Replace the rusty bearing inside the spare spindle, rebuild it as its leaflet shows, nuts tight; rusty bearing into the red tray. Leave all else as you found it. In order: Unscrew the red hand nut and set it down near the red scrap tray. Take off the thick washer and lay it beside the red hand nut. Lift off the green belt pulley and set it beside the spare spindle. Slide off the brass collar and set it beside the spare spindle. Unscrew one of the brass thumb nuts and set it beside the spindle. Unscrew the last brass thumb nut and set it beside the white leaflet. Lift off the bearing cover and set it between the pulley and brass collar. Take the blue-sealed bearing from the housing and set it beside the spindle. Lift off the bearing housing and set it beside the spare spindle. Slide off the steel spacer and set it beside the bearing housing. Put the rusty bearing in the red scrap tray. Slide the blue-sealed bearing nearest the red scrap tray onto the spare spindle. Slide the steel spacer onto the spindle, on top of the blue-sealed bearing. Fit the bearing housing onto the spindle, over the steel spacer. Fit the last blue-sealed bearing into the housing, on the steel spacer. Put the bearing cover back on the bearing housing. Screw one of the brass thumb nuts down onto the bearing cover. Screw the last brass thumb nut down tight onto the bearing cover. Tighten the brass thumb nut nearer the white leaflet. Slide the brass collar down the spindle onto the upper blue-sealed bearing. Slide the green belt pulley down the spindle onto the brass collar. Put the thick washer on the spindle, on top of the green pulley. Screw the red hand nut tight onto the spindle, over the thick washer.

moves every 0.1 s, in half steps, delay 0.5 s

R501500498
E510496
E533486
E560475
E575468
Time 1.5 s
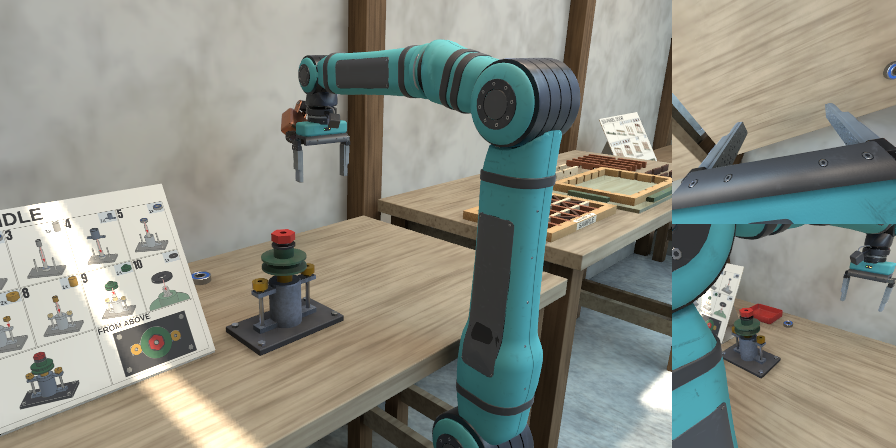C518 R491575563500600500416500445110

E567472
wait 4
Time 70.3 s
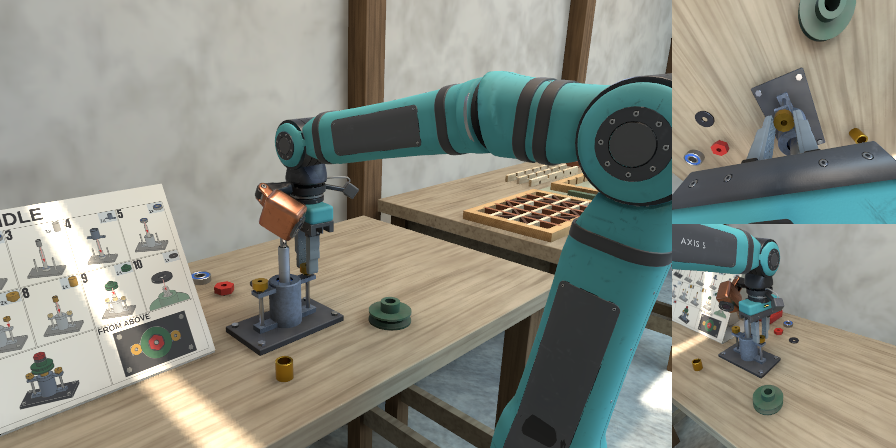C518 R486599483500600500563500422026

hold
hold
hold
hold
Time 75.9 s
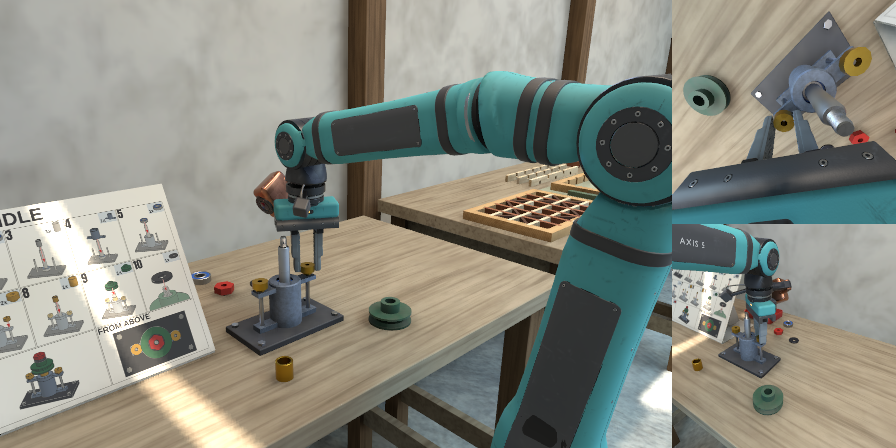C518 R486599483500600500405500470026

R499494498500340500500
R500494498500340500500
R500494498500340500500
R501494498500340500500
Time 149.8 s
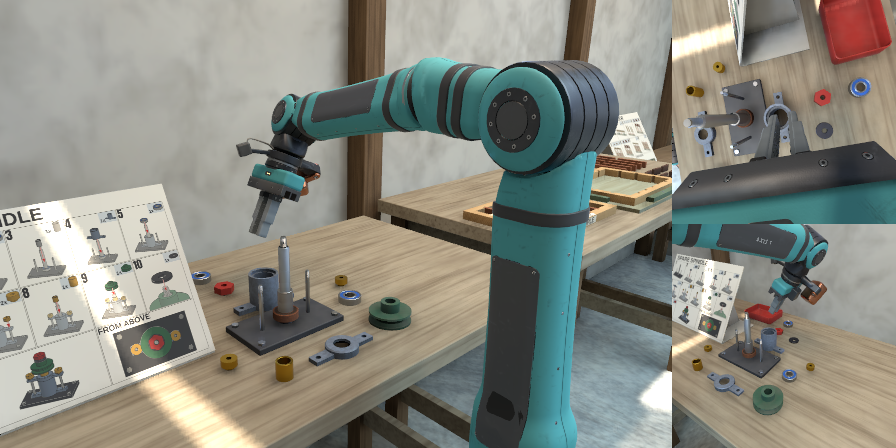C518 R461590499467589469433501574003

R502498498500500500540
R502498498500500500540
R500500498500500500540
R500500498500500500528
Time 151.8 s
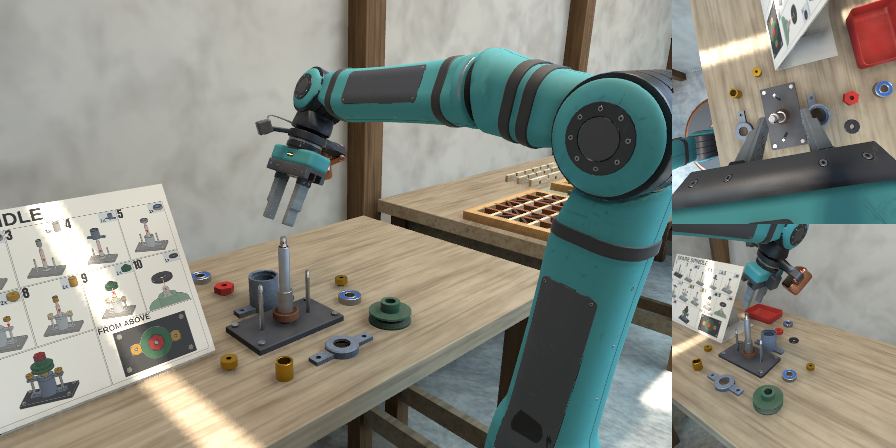C518 R474575478466589470434500575046

R502604498
R502590498
R500572498
R500556498
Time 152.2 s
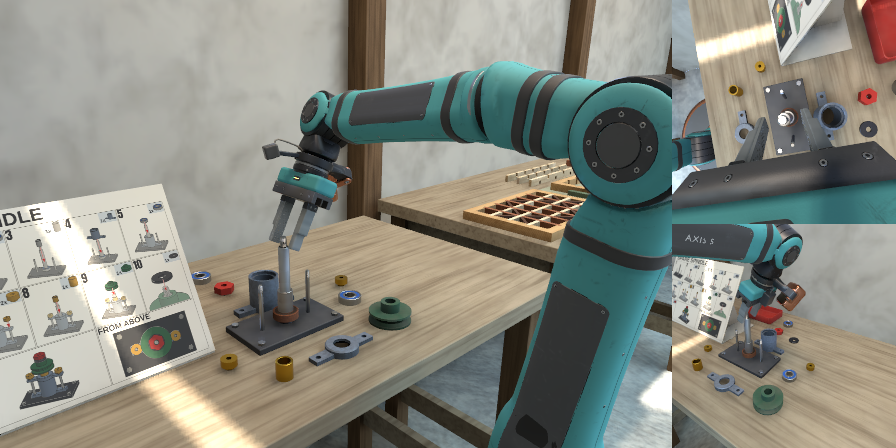C518 R476587475466589470433500575046

R500538498
R502520498500500500460
R502508500500500500460
R502502500500500500462
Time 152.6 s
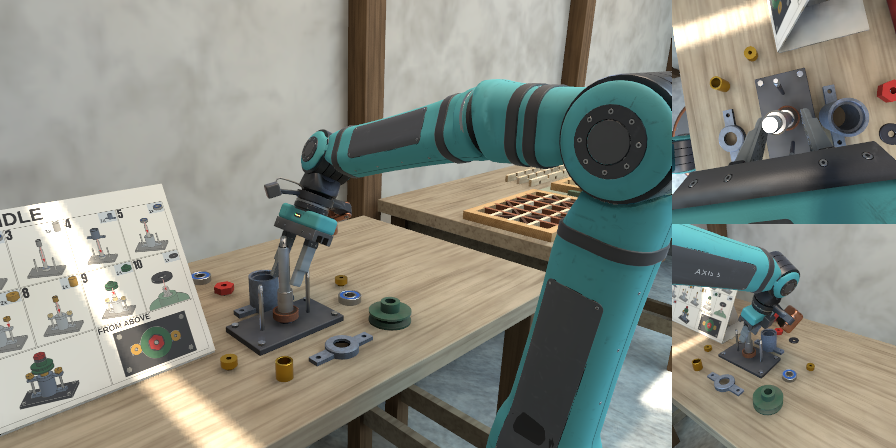C518 R476603475466589469433500575046

hold
hold
hold
R500478498
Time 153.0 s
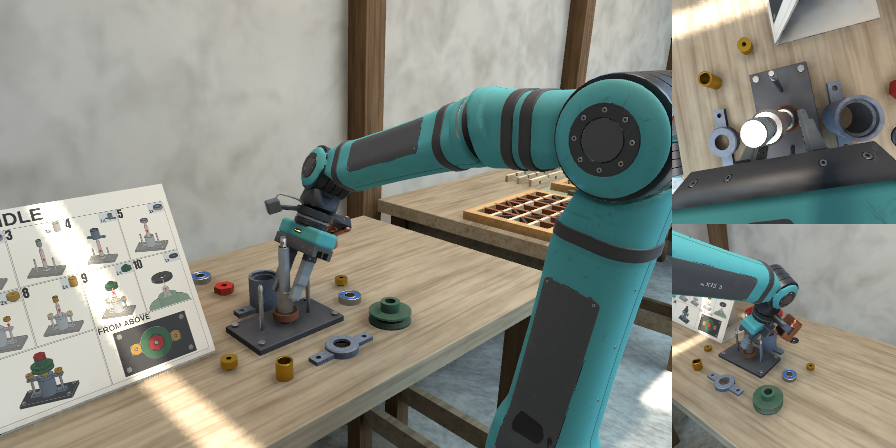C518 R476608475466589469433500575028

R500452498
R500420498
R502398498
R502384498
R502378498
R500378498
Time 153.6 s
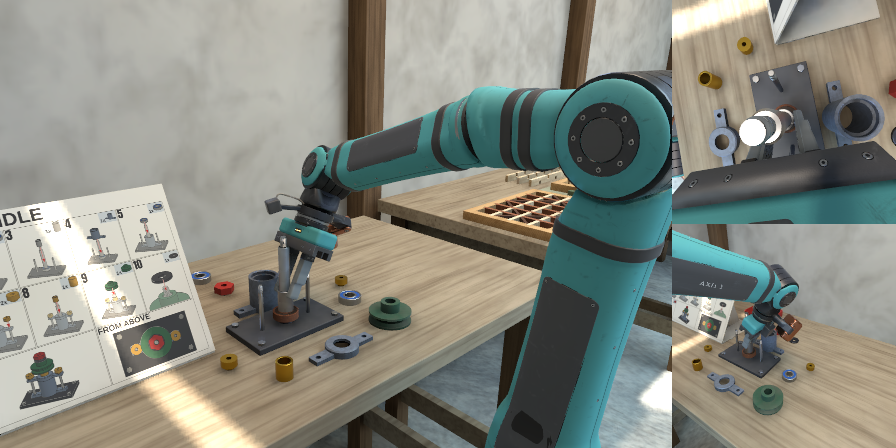C518 R476607475466589469433500575027

R500380498
R500388500
R502400502
R505430519
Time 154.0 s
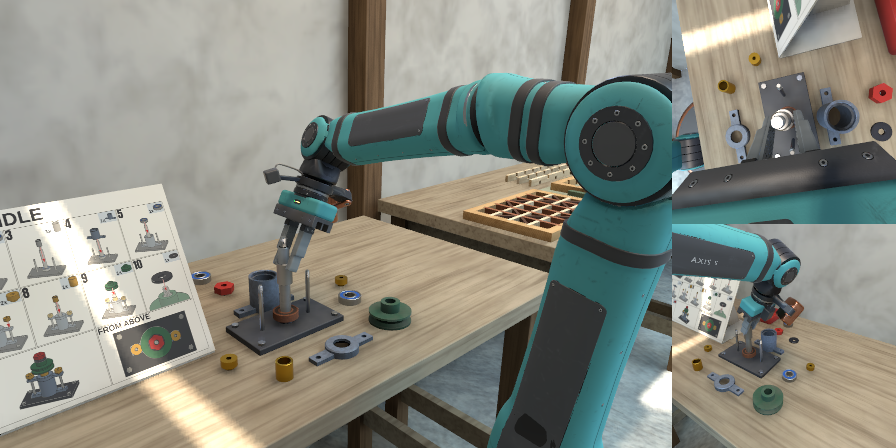C518 R476593475466589470433500575027

R512464540
R519508574
R527542603
R532574622
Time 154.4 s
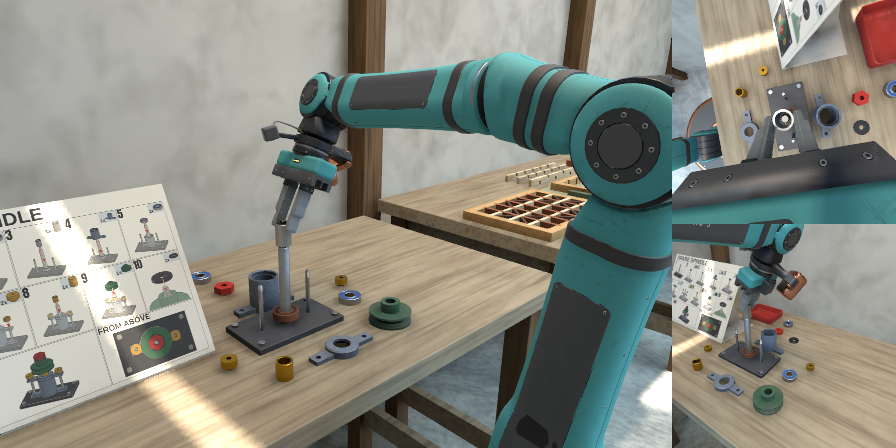C518 R476575475466589470433500575027

R533596630
R532612624
R530622614
R526626595
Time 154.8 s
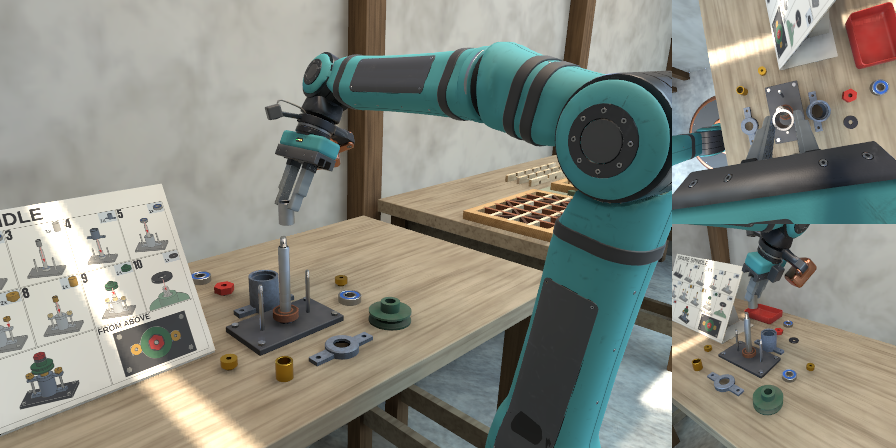C518 R478569481466589469433500575027

R521626576
R515620551
R510612528
R506598513
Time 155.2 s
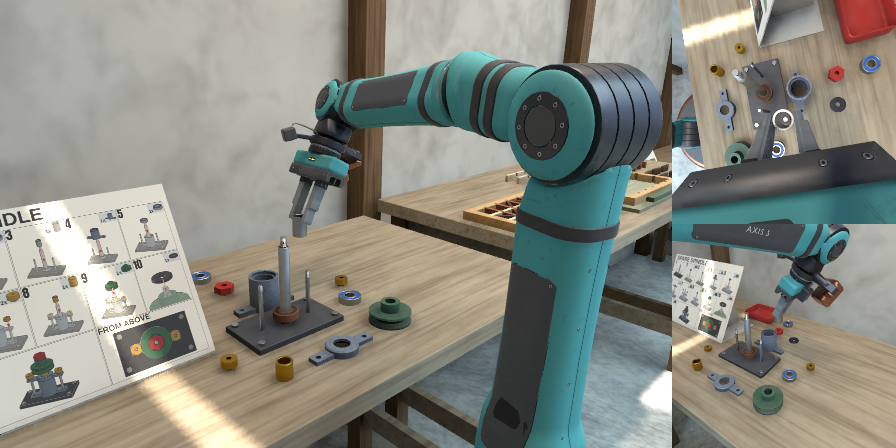C518 R482583500466589469433500574027

R503584505
R502566500
R500550498
R501532496
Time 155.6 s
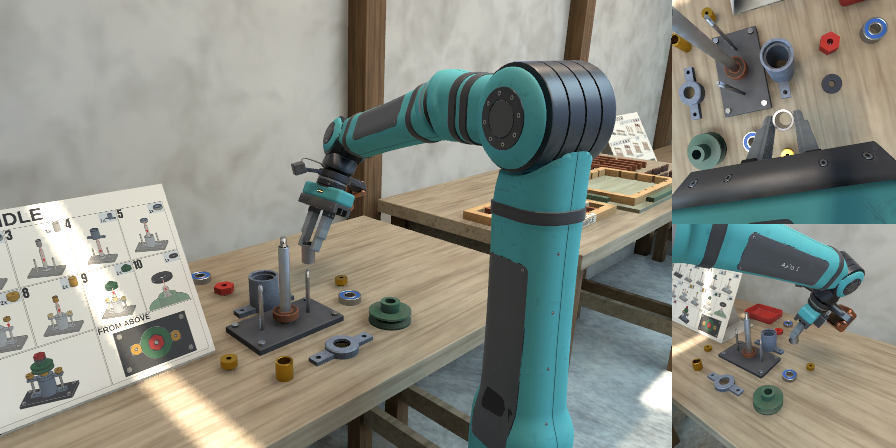C518 R485602512466589469433500574027

hold
hold
hold
R500504498500500498519
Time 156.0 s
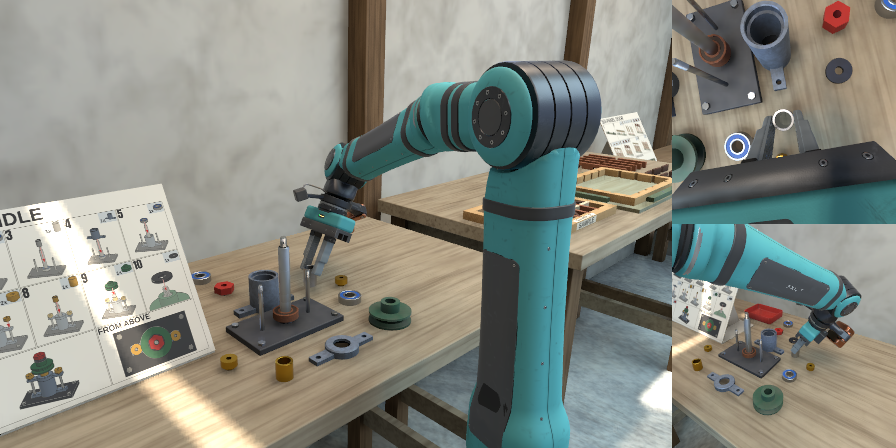C518 R486614513466589469433500575027

hold
R500502498
hold
hold
hold
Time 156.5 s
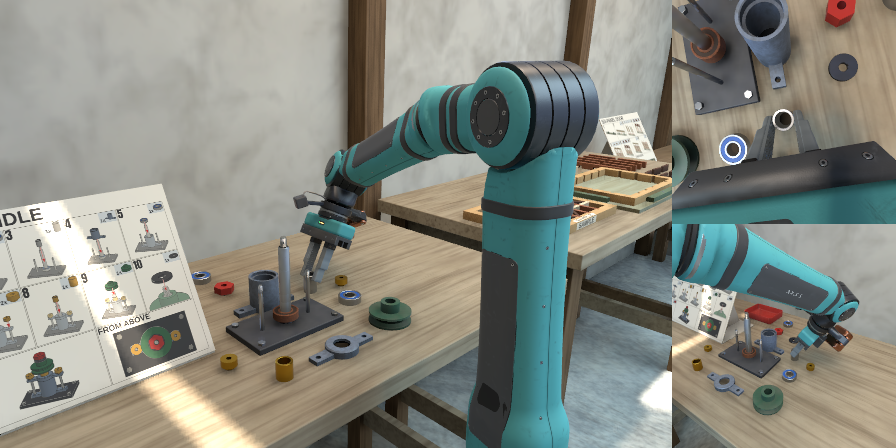C518 R486617513466589469433500575027

R502474500
R500444498500496502500
R498402486500472502500
R493370468500440502509
R486356443498402502500
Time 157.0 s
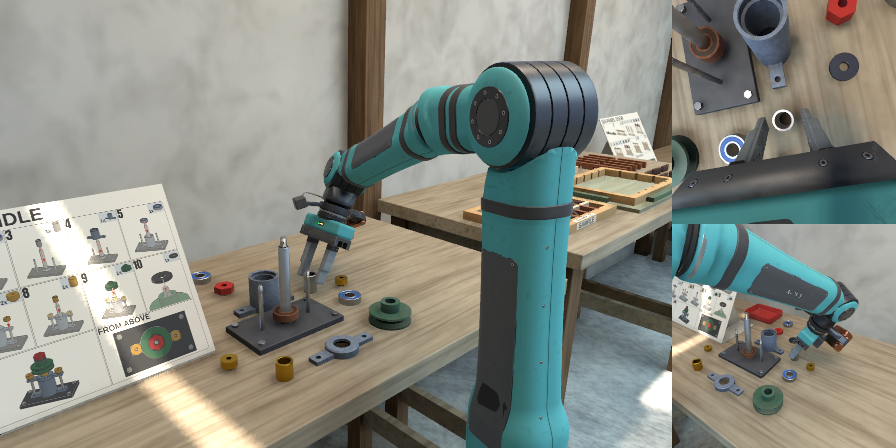C518 R486617513466589470433500575046

R482354419498374501500
R477366396496356500500
R473380378496346500500
R470400363497350500500
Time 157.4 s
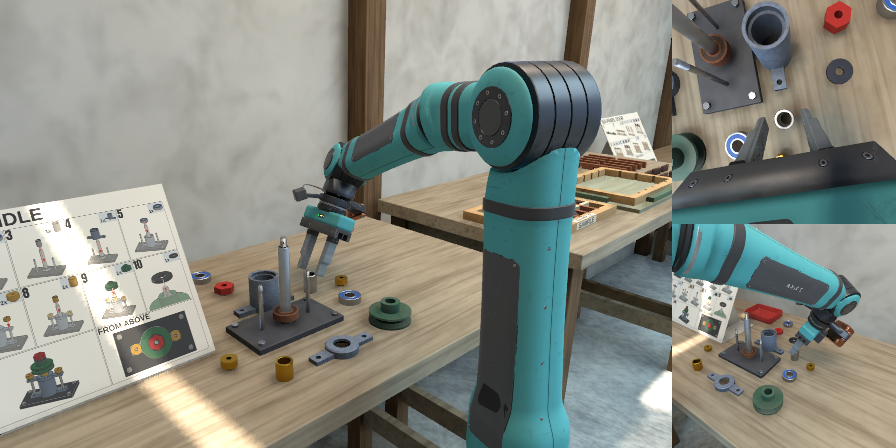C518 R486611513467589469431500573046

R469422357500360500500
R474456371497388499500
R478494396495418497500
R486540431492448497500
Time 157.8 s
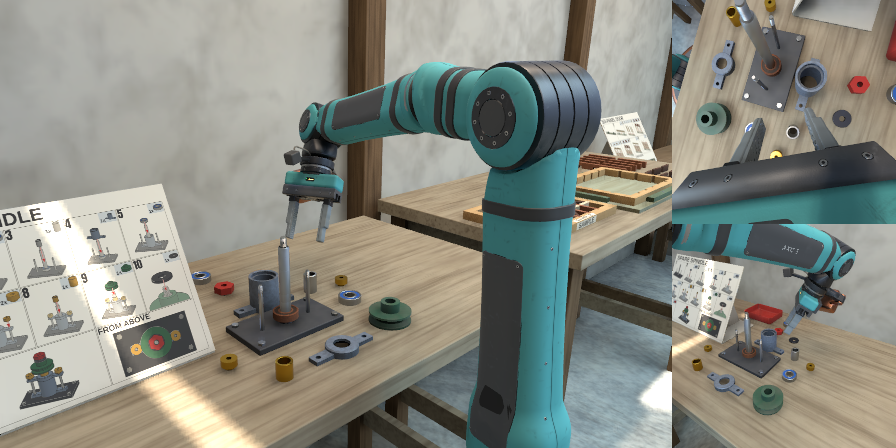C518 R483590503488589456403500525055

R491582460492470496500
R497616480
R499636492496494498500
R500636496
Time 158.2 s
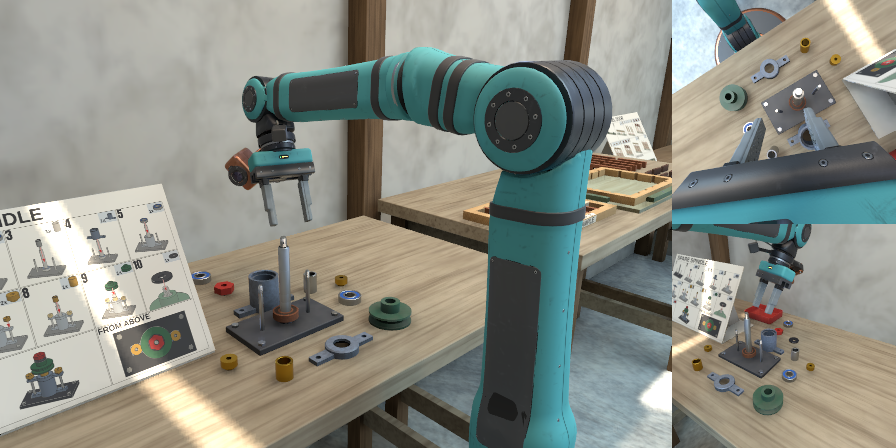C518 R479577483522589460412500453055

R502630498
R502614498
R502598498
R500578498
